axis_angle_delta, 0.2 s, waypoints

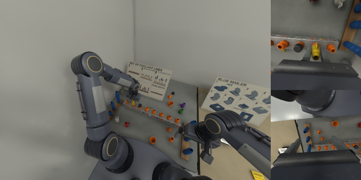R 238 -166 254, 0 0 -100, 0 100 0, 110. L 431 220 87, 1 1 -100, 0 100 1, 30. Base. Camera 40 31 743, 60 27 -75, 40 -92 0

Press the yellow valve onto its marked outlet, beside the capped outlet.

right position: 0.1 0.0 0.0; rotation: -0.91 0.41 0.03 0.1
left position: -0.2 -0.1 -1.2; rotation: -0.92 0.40 0.00 0.7; gripper: 0.0
base: 0.0 0.0 0.0
